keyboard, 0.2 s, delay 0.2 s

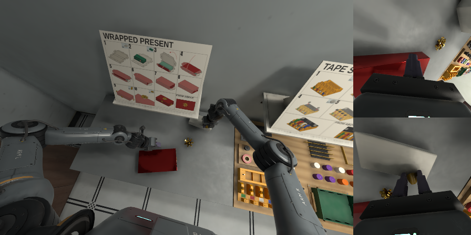R 211 818 275, -1 100 0, 100 1 5, 27. L -118 802 137, 50 87 3, 87 -50 6, 0. Base. Camera 890, 0 92 38, 100 0 0

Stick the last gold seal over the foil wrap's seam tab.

R> a1 z6
